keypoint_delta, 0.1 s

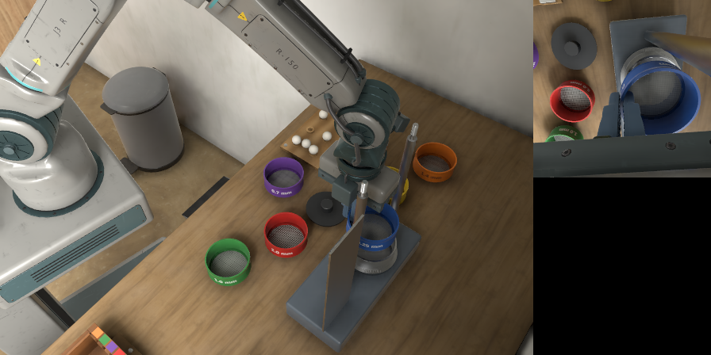R 103 687 454, 0 100 0, 77 0 -64, 4. Base. Camera 822, -4 79 61, 100 5 0

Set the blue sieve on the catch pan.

R503500497504501496498501502 B500500500
